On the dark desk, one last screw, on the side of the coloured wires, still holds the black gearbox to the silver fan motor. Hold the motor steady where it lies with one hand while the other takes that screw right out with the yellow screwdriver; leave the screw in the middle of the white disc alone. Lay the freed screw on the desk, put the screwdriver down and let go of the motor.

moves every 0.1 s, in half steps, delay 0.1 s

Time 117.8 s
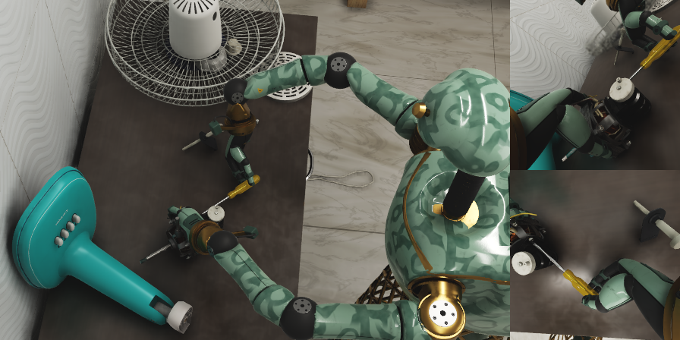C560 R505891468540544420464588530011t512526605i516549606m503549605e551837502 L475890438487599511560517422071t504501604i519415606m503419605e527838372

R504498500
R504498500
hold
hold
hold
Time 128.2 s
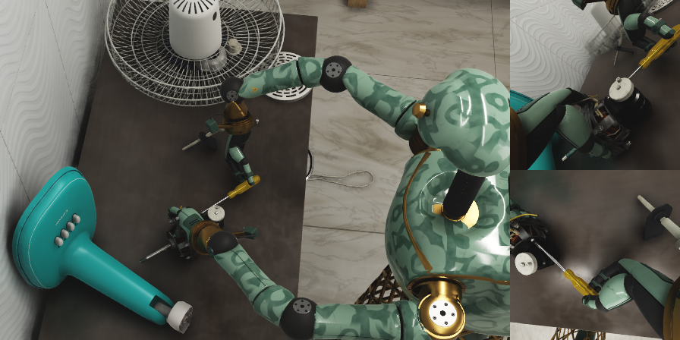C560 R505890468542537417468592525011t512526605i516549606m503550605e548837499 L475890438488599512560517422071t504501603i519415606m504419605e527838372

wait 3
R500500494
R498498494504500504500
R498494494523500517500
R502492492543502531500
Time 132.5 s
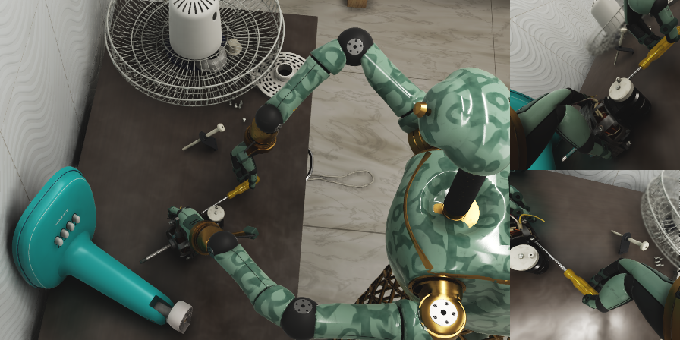C560 R505890468512589456440542568011t512528604i518551606m503551605e555816499 L475890438488599512560517422071t503501603i518415606m503419605e527838372

R507492484566502552500e463468403
R504494492541500535500
R504498498508498510500t502515495i499485494
R502502506473498481500
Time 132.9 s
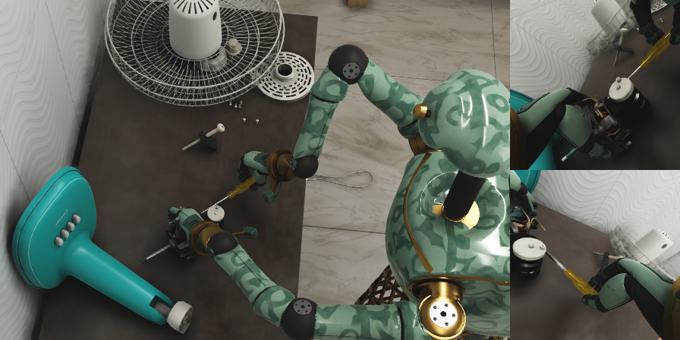C560 R506889467484598493435495576011t513527604i518551606m503551605e549806482 L475890438488599512560517422071t504501603i518415606m503419605e527838372

R496504510447498458500
R492504510434496452500e527548587
R492504506430496452500e513588586 L506508498
R496508506430496450500
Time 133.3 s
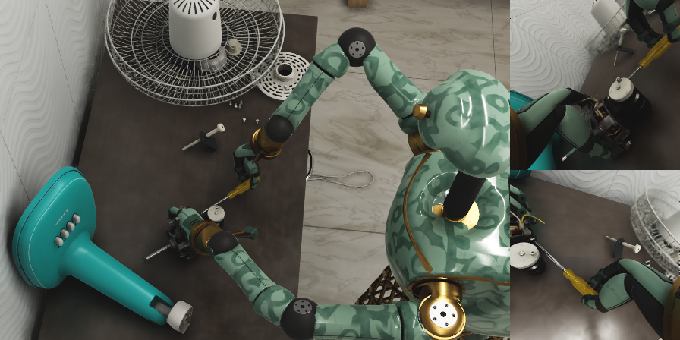C560 R505890468513588454440544568011t513526605i519549606m503549604e555810495 L475890438488599512560517422071t503500603i519415606m504419605e527838372

R498510504435494454500t502517494m500498500
R500508500441494460500
R500506498447496464500
R498504496465498477500
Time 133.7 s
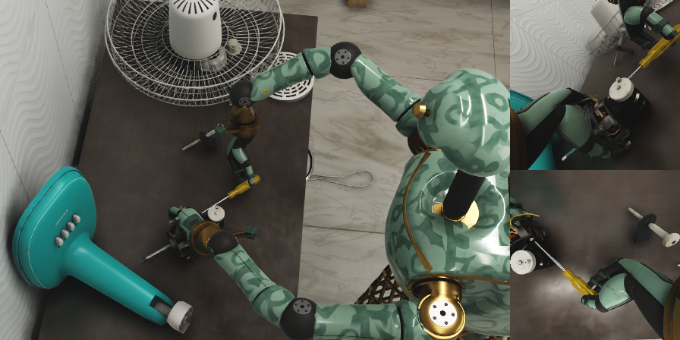C560 R505890468539548422462586534011t514526605i519549606m503549605e552829502 L475890438488599512560517422071t503501603i519415606m504419605e527838372

R496500492490500494500
R496494492520502515500
R498490492543502531500
R500488492553502540500 L506508500
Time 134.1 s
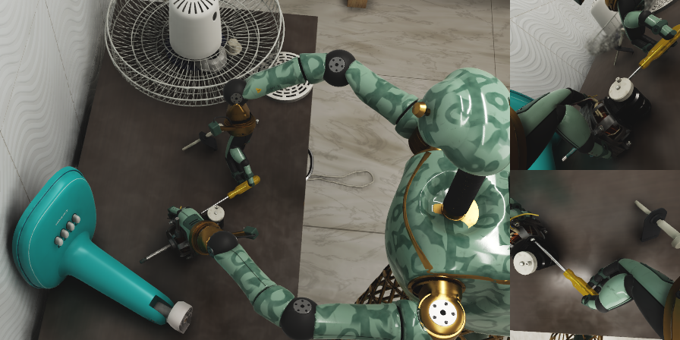C560 R505890468539548421462586534011t513526605i519549606m503549605e550833500 L475890438488599512560517422071t503501603i518415606m503419605e527838372

R502488490559504546500
R502488488566504552500
R504488486570502554500
R508488486570502554500m501495498e481426411
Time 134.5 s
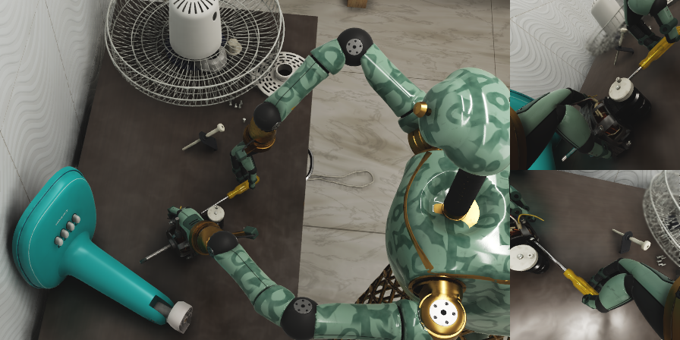C560 R505890468514588454441545567011t513527604i519550606m503551606e555816499 L475890438488599512560517422071t503501603i518415606m503419605e527838372

R509490484568502552500e467462405
R504492488547500540500e472492433
R504496494e491504482
R502500504482498489500e515504535
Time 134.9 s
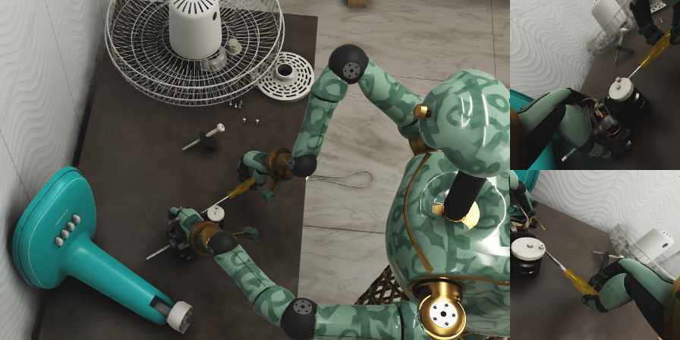C560 R506889467484598493435495576011t513527604i519550606m503550606e550806482 L475890438488599512560517422071t504501603i518415606m503419605e527838372

R498504510451496462500
R496504510434496452500
R492504506428496452500e517574585
R494506506428496450500e500600566 L506508498
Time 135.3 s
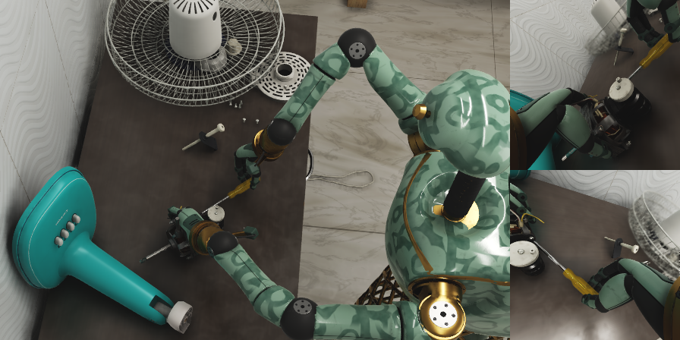C560 R505890468511590457440540569010t514527604i519550606m503550606e554809494 L475890438488599512560517422071t503501603i519415606m504419605e527838372

R496508506433494454500
R498508502441494460500
R500508500445496462500
R498504496461498475500
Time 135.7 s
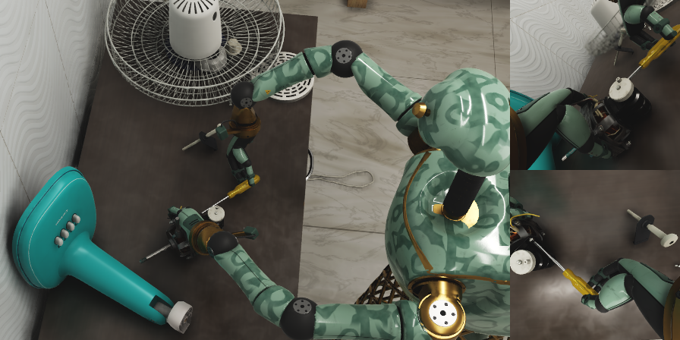C560 R505890468538550423461585536010t514526604i519549606m503549605e552829502 L475890438488599512560517422071t503500603i519415606m504419605e527838372

R496500492484500491500
R496496492514502510500
R498492492539502527500
R500488492551502538500 L506508500
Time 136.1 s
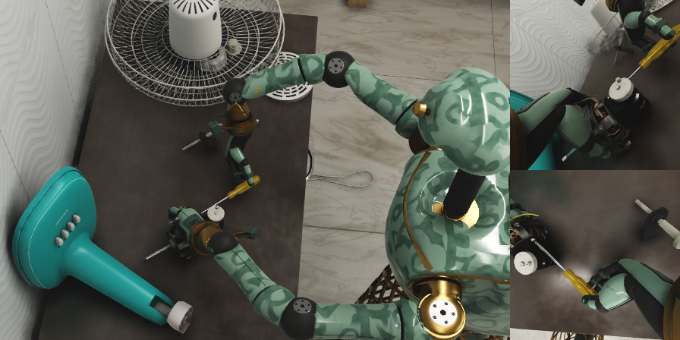C560 R505890468539546421463587532010t513526604i519549606m503549605e549834500 L475890438488599512560517422071t503501603i518415606m503419605e527838372

R502488490559504544500
R502488488568504552500
R504486486574502556500e500406440
R509488484574502556500e483424413
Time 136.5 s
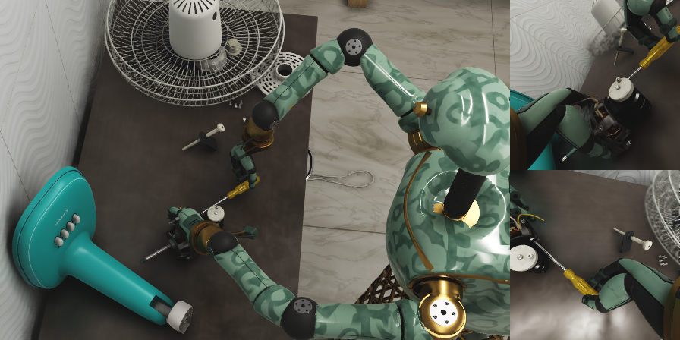C560 R505890468515587453441546566011t513527604i519550606m503550606e554817500 L475890438488599512560517422071t503501603i518415606m503419605e527838372

R509492484570502556500
R506494488547500542500
R506494496517498519500
R502500506484498489500
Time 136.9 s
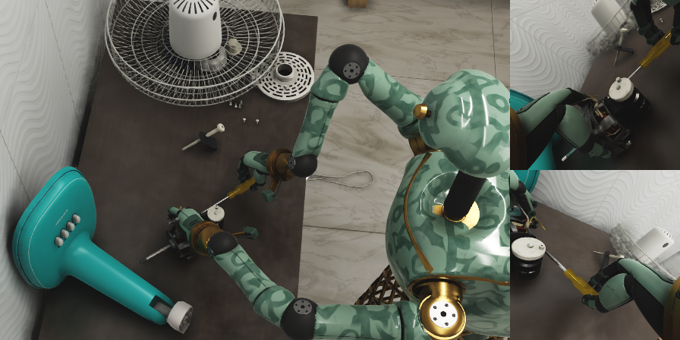C560 R506889467484598493435495576011t513527604i519550606m503550606e550806482 L475890438488599512560517422071t504501603i518415606m503419605e527838372

R498504510453498464500i498484494
R496502508435496454500e531532585
R492502506431494454500e519576591
R494508506432494452500e502598568
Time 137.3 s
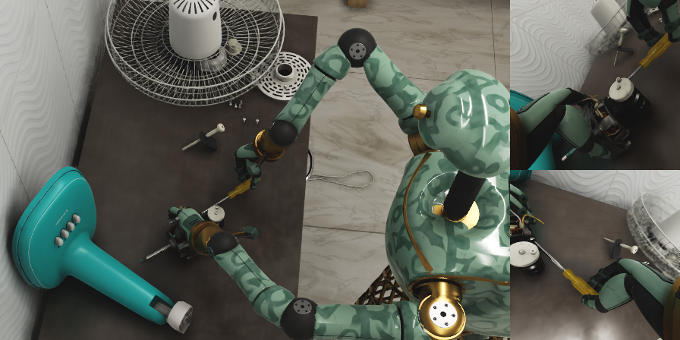C560 R505889468510590458439539569010t514526604i520549606m503549605e554808493 L475890438488599512560517422071t503501603i519415606m504419605e527838372

R498508506434496452500
R498508502439496458500 L506508498
R498508500445496462500
R498506498457496471500
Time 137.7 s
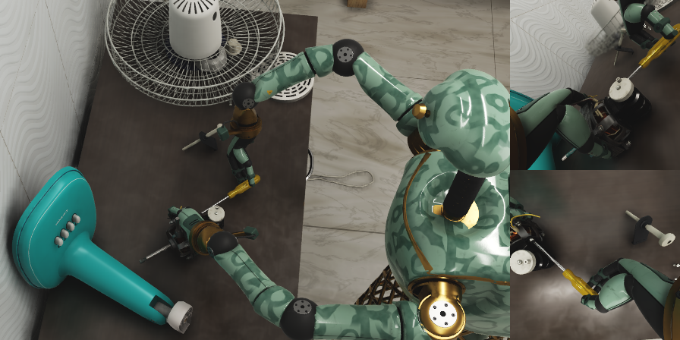C560 R505890468537552423460583538010t514526605i520549606m504549605e553828503 L475890438488599512560517422071t503501603i519416606m504419605e527838372

R496502494478498487500
R496498492
hold
L506508500
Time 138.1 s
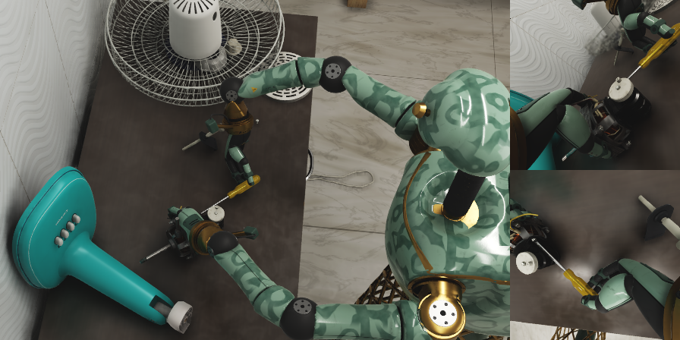C560 R505890468542536417468592524010t513525605i519549606m503548605e548836499 L475890438487599512560517422071t503501603i518415606m503419605e527838372

hold
hold
R500496496523502517500
R500492494547504534500
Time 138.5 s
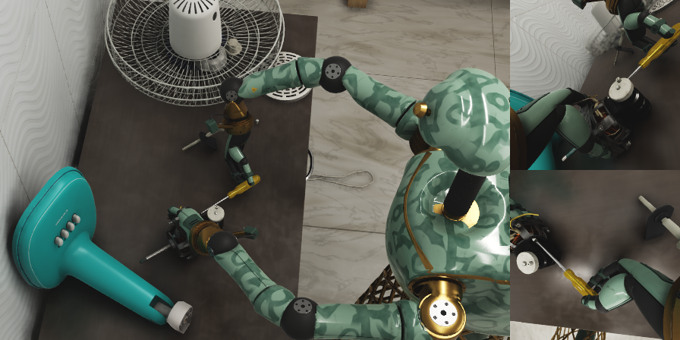C560 R505890468542539418467591526010t513525605i519548606m503548605e548836498 L475890438488599512560517422071t503501603i518416606m503419605e527838372

R502488492555502542500
R502488490561502546500
R504488488568504552500
R506486486570504554500
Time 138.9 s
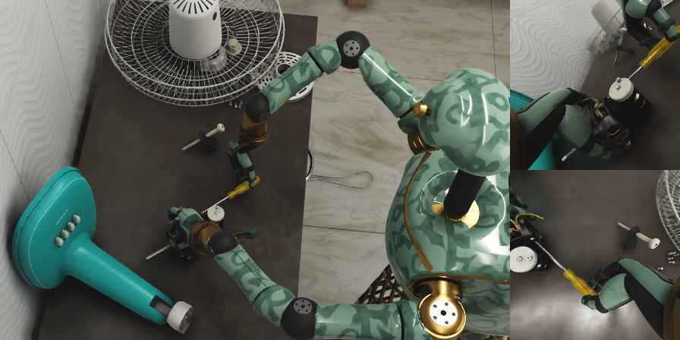C560 R505890468522580444445557561011t513526604i519549606m503549606e554820501 L475890438488599512560517422071t503501603i518415606m503419605e527838372

R508488486568502554500e481428407
R508492486566500552500e467466405
R506494488545498537500e472494437
R506496496513498516500e490504486
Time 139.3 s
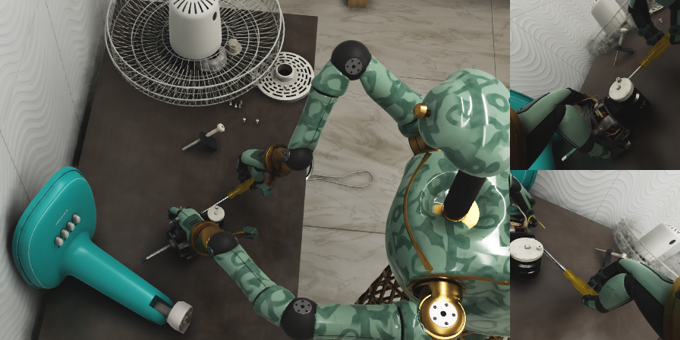C560 R506889467487599490435499576011t513526604i519549606m503549605e551805484 L475890438488599512560517422071t503500603i519415606m503419605e527838372

R502500506478498487500
R500504508449498462500e532512573
R496504508436496452500e531540589
R492504508430494452500e517580589
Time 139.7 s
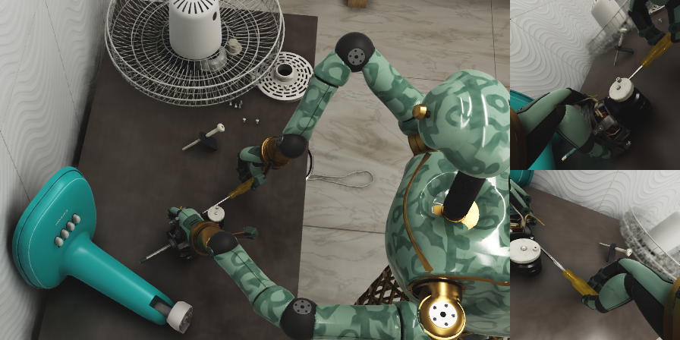C560 R506889468502595469437525574011t514526604i520549606m504549605e553806489 L475890438488599512560517422071t503500603i519416606m504419605e527838372

R494506508428496450500e500600564
R498508506434496452500
R498508502441494458500 L506508498
R498508500445496462500
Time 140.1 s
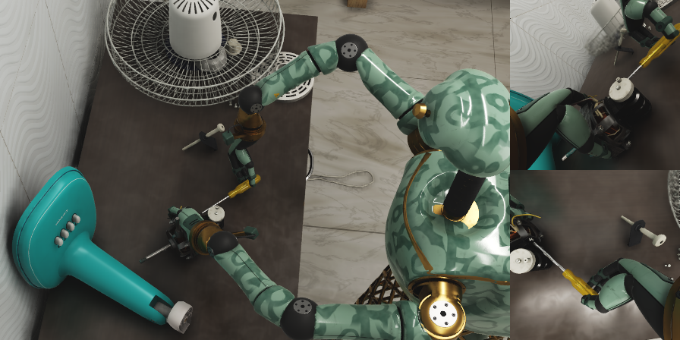C560 R505890468533561428456578545010t514526605i520549606m504549605e554825503 L475890438488599512560517422071t503500603i519416606m504419605e527838372

R498504496461498475500
R496500492
R498496492514500510500
R500492494539502529500
